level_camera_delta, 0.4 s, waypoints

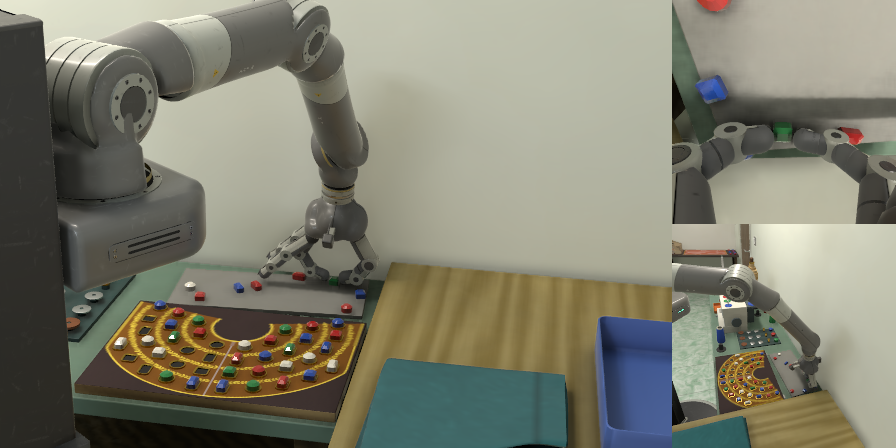R 12 874 1890, -2 99 15, -98 -5 21, 17, tips 0 -22 158, 30 125 157, 0 19 160, -30 125 157. Base. Camera 892, 1 37 93, 100 -2 0

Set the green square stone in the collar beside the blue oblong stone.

R500499500500500500489t500506500i500500500m500495501r500500500 B500500500
